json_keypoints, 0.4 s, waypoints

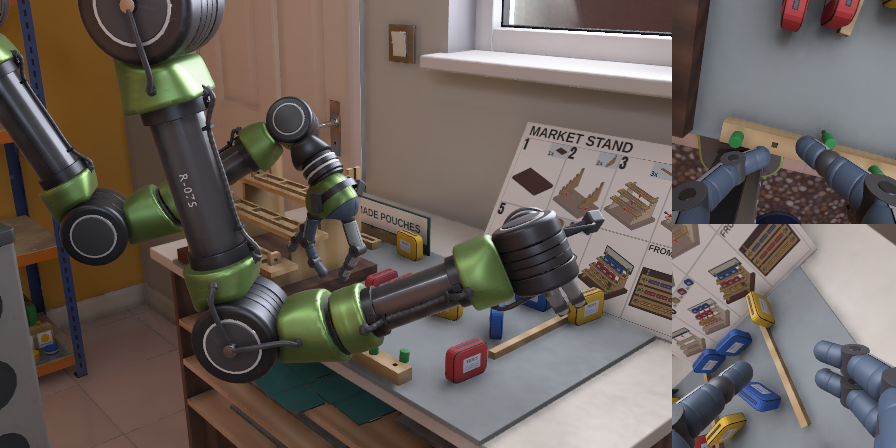R 477 -516 1009, 73 1 -68, -48 -70 -53, 45, tips 0 -32 146, 12 30 147, -12 30 147. L 415 -178 967, -1 -3 -100, -1 -100 3, 60, tips 0 17 145, 12 -103 128, -12 -17 146. Base. Camera -421 -873 1419, 73 60 -33, 63 -78 -3
{"right": {"points": [388.7, -517.0, 1091.1, 492.3, -493.3, 1026.5, 460.8, -538.7, 992.1], "thumb": [0.0, -31.9, 145.7], "index": [11.5, 30.2, 146.9], "middle": [-11.5, 30.3, 146.9]}, "left": {"points": [415.5, -173.9, 1086.8, 414.2, -217.7, 968.0, 414.8, -137.3, 965.6], "thumb": [0.0, 17.4, 145.5], "index": [11.5, -103.5, 128.2], "middle": [-11.5, -16.7, 146.3]}, "base": [0.0, 0.0, 0.000]}

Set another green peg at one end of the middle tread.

{"right": {"points": [388.8, -516.2, 1091.3, 492.3, -492.8, 1026.7, 461.1, -538.0, 992.6], "thumb": [0.0, -31.7, 145.7], "index": [11.5, 29.8, 146.8], "middle": [-11.5, 30.2, 147.0]}, "left": {"points": [378.4, -245.8, 1053.9, 385.4, -276.4, 931.1, 394.5, -195.8, 938.6], "thumb": [0.0, 17.8, 145.4], "index": [11.5, -103.3, 128.3], "middle": [-11.5, -17.0, 146.5]}, "base": [-0.3, 0.4, 0.000]}
